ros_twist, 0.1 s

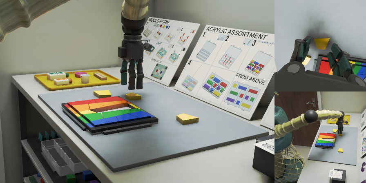R 809 4 923, 0 0 -100, -34 -94 0, 61. Base. Camera -28 -915 1236, 66 70 -27, 73 -68 3

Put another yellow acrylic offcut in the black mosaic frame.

twist: {linear: {x: -0.001, y: 0.000, z: -0.092}, angular: {x: 0.00, y: 0.00, z: 0.00}}
gripper: {position: 0.061}
cmd_vel: {linear: {x: 0.000, y: 0.000}, angular: {z: 0.00}}
